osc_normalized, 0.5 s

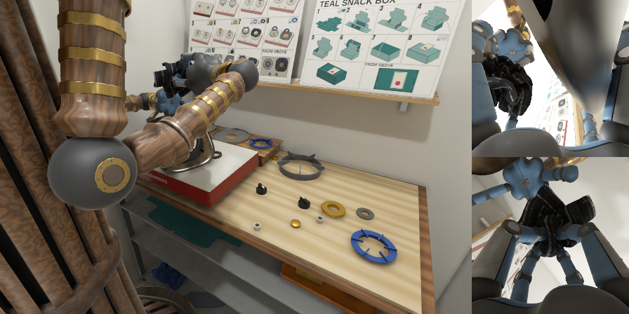R 435 -196 1232, 63 77 -10, -14 24 96, 16, tips 0 -17 173, 18 3 175, -6 19 178, -23 -3 177. L 490 -191 1124, -48 -87 12, -31 4 -95, 195, tips 0 120 173, 121 0 173, 0 -120 173, -120 0 173. Base. Camera -374 -473 1362, 88 11 -47, 12 -99 -1

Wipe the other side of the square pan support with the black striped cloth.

[-0.212, -0.372, 0.028, -0.012, 0.009, -0.007, 0.98, 0.000, 0.000, 0.000, 0.000, 0.000, 0.000, 0.000, 0.000, 0.000, 0.000, 0.000, 0.000, 0.000, 0.000, 0.000, 0.000, 0.000, 0.000, -1.00, 0.000, 0.000, 0.000, 0.000, 0.000, 0.000, 0.000, 0.000, 0.000, 0.000, 0.000, 0.000, 0.000, 0.000, 0.000]
